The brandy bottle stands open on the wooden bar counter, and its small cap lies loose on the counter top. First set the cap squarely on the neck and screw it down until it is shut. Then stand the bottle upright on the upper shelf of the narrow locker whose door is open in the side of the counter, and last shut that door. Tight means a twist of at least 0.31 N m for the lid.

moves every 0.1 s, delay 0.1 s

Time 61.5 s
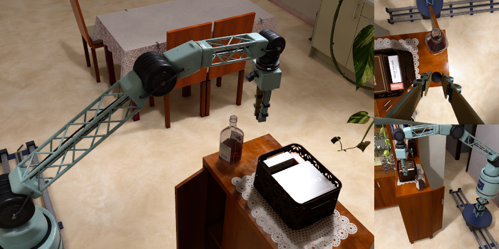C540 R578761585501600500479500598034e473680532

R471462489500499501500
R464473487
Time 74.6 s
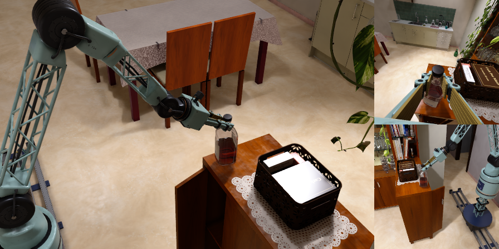C540 R537761563571559537546501411029e411618500

R466496456499502500500
R467497457
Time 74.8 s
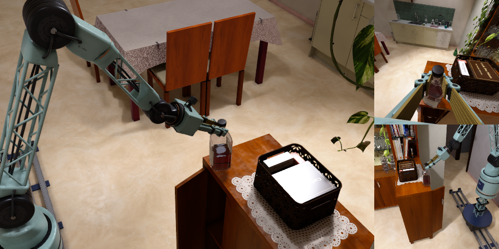C540 R531760554572559537546501411029e406615494

R471504462
R476513467499500501500
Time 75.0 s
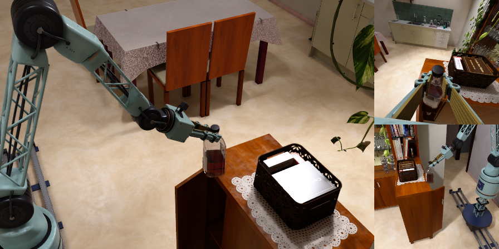C540 R523760545572559536545500411029e401612490

R483525476499498501500
R489537484498496502500
